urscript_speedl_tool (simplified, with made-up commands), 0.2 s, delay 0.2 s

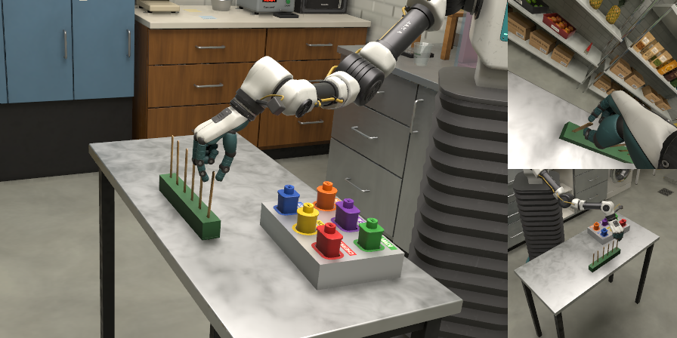R -46 506 1254, -3 100 -1, -95 -3 -33, 5, tips 15 32 124, 16 61 126, 6 44 74, -10 40 66, -21 39 59. Base. Camera 641, 3 36 93, 100 -7 0

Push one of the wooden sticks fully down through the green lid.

speedl(in_tool([0.002, 0.003, -0.111, 0.00, 0.00, 0.00]), a=5)
rq_move(225)
set_thumb([0.000, 0.000, 0.000])
set_index([0.000, 0.000, 0.000])
set_middle([0.000, 0.000, 0.000])
set_ring([0.000, 0.000, 0.000])
set_little([0.000, 0.000, 0.000])
set_base([0.000, 0.000, 0.00])
